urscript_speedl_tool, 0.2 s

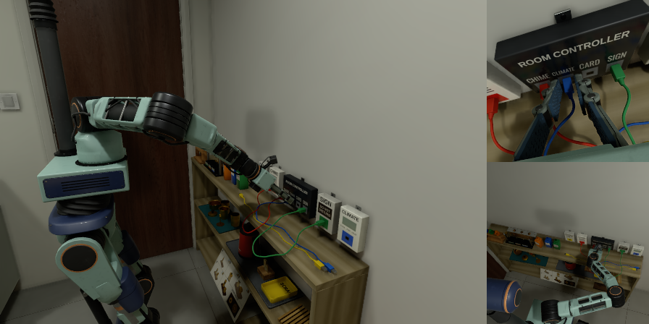R 169 420 946, 70 65 29, 39 0 -92, 25. Base. Camera 501, 0 28 96, 100 0 0

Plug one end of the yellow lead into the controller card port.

speedl(in_tool([0.011, 0.001, -0.041, -0.14, 0.02, 0.13]), a=5)
rq_move(210)
set_base([0.000, 0.000, 0.00])
